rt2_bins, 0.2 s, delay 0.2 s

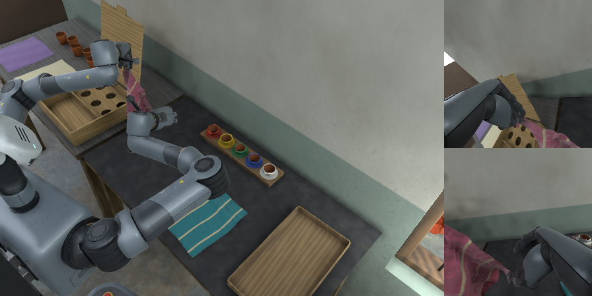R 618 77 1019, 35 58 -73, 85 -52 -1, 38, tips 17 20 123, 26 74 125, 6 74 124, -15 74 121. L 635 207 1187, 25 16 -95, -81 -50 -30, 0, tips 14 -41 124, 24 -47 124, 6 -48 125, -13 -47 121. Base. Camera -127 -663 1945, 58 36 -73, 53 -85 0

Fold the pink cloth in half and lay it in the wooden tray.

0 129 129 126 128 128 128 155 128 128 128 128 128 128 128 128 128 128 128 128 128 128 128 128 128 128 255 128 128 128 128 128 128 128 128 128 128 128 128 128 128 128
